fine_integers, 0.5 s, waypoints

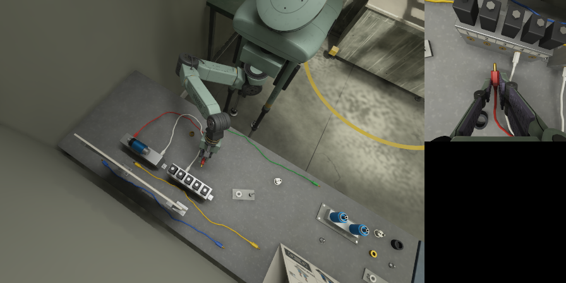R 716 19 99, 35 0 -94, 25 -96 10, 14. Base. Camera 941 140 968, -34 -14 -93, -54 84 7
71629,1872,9906,30148,4131,5502,1430,0,0,0

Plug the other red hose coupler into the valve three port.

74500,1796,5198,31027,73,4874,0,-1,2,2
